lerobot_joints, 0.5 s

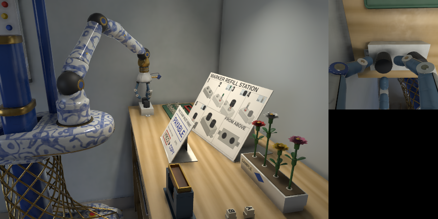R joints -62 37 -24 93 17 53 152, 414 355 86, 1 1 -100, -49 -87 -1, 47, tips 0 -31 146, 28 15 147, -26 17 147. Torso joints 493. Base. Camera 267 -1120 488, 17 93 -31, 98 -18 0
{"j1.pos": -61.9, "j2.pos": 36.9, "j3.pos": -23.5, "j4.pos": 93.4, "j5.pos": 17.5, "j6.pos": 53.0, "j7.pos": 151.7, "grip.pos": 33, "thumb_x.pos": 0.0, "thumb_y.pos": -31.2, "thumb_z.pos": 146.5, "index_x.pos": 28.0, "index_y.pos": 14.9, "index_z.pos": 146.7, "middle_x.pos": -25.8, "middle_y.pos": 17.2, "middle_z.pos": 146.6, "t1.pos": 493.1, "forward.pos": 0.0, "left.pos": 0.0, "turn_left.pos": 0.0}

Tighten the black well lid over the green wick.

{"j1.pos": -50.4, "j2.pos": 28.9, "j3.pos": -12.3, "j4.pos": 100.1, "j5.pos": 7.5, "j6.pos": 51.4, "j7.pos": 100.1, "grip.pos": 33, "thumb_x.pos": 0.0, "thumb_y.pos": -31.5, "thumb_z.pos": 146.4, "index_x.pos": 28.1, "index_y.pos": 15.3, "index_z.pos": 146.7, "middle_x.pos": -27.3, "middle_y.pos": 15.7, "middle_z.pos": 146.6, "t1.pos": 493.0, "forward.pos": 0.0, "left.pos": -0.1, "turn_left.pos": 0.0}
